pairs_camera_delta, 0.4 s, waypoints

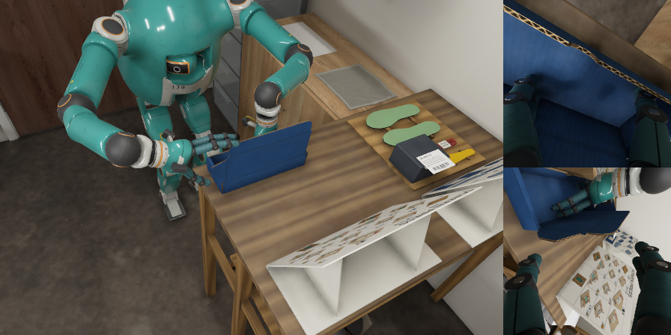R -82 -13 920, 78 10 61, 50 -70 -52, 126, tips 0 -75 146, 12 74 147, -12 74 147. L 42 -24 1153, 0 71 70, 60 -57 57, 126, tips 0 76 146, 12 -74 146, -12 -74 147. Base. Camera 1716, 7 -66 -74

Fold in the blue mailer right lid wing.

R: position x=+17 y=-23 z=+22 rotation rx=-0.1 ry=+0.4 rz=+0.5 thumb thumb_x=+0 thumb_y=+0 thumb_z=+0 index index_x=+0 index_y=+0 index_z=+0 middle middle_x=+0 middle_y=+0 middle_z=+0 | L: position x=+0 y=+7 z=+7 rotation rx=+0.0 ry=+0.1 rz=+0.2 thumb thumb_x=+0 thumb_y=-1 thumb_z=+0 index index_x=+0 index_y=+0 index_z=+0 middle middle_x=+0 middle_y=+0 middle_z=+0 | base forward=+0 left=+0 turn_left=+0.0
